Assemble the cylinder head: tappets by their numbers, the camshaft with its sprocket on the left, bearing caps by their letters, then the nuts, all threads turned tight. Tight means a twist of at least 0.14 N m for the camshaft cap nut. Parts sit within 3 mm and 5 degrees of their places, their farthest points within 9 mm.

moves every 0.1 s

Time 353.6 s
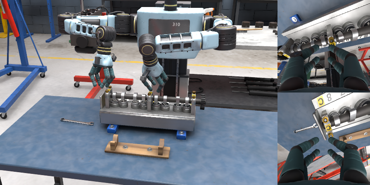C524 R455625555488597479586500450023t519481631i519519631m481519631r481481631e411572623 L519626548519593532413500550022t519519631i519481631m481481631r481519631e585570539

R466487542509500495500 L559490491493500504500
R466487548510500495500e506514558 L566491490492500505500
R469487550511500495500e509517555 L570492490491500504500e575491512
R473488549511500495500e511517547 L573492489491500504500e576492519
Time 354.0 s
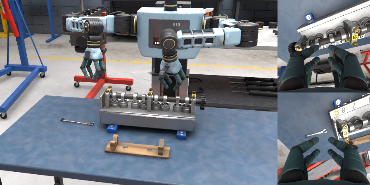C524 R445621569494599488586499450023t519481631i519519631m481519631r481481631e412576642 L538623544513596524413499550022t519519631i519481631m481481631r481519631e607568539

R479488542509500496500 L573492489491500504500e575494526
R484489534508500496500 L573492489491500504500e574498533
R490490524506500498500 L573493489491500505500e572502541
R494492516505500498500 L571492489491500504500
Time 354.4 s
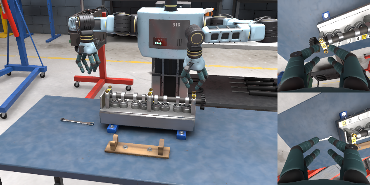C524 R439618581499600497587499450023t519481631i519519631m481519631r481481631e415581653 L560621540507599514413500550022t519519631i519481631m481481631r481519631e631566548

R497494509 L567493490492500504500
L561492491492500503500
L551493493493501503500
L541493494494500502500
